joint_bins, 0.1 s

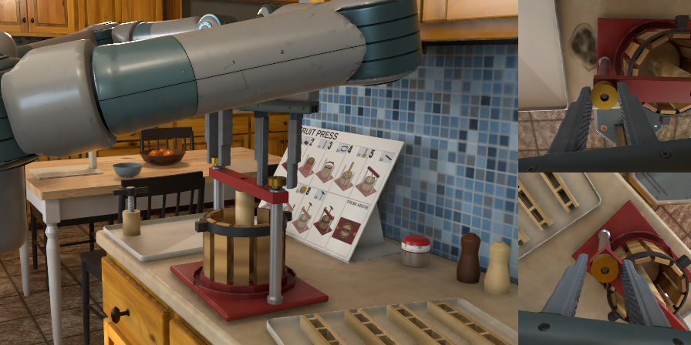R joints 103 28 -89 108 -77 93 -134, 544 -83 240, 0 0 -100, -56 83 1, 44. L joints 105 37 -92 109 103 -93 -103, 561 167 240, 0 0 -100, 11 -99 0, 33. Torso joints 779. Base. Camera -26 -955 443, 51 84 -18, 85 -52 1

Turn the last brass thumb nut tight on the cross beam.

128 128 128 128 128 128 133 8 126 128 131 128 127 125 95 46 128 128 128 128
